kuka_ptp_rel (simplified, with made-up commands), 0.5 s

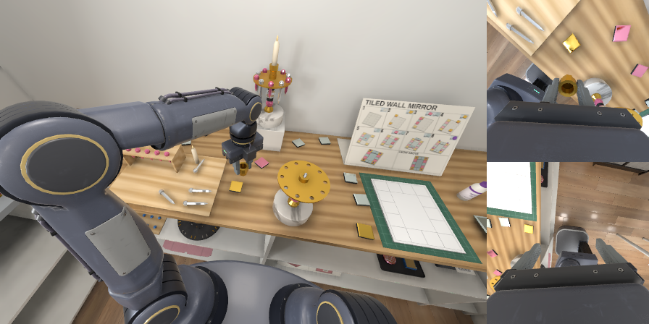R joints -3 -32 -27 88 -35 110 41, 117 -484 1192, 0 0 -100, -98 -21 0, 110. L joints -45 22 -17 94 -12 74 74, 406 63 1061, 0 0 -100, 66 -75 0, 34. Torso joints 494. Base. Head 8 49. Camera 48 10 1504, 65 9 -75, 14 -99 0

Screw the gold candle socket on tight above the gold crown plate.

L: PTP_REL {A1 -11.81, A2 13.73, A3 0.28, A4 -23.05, A5 6.45, A6 13.41, A7 33.25}
L: GRIP(24.3)
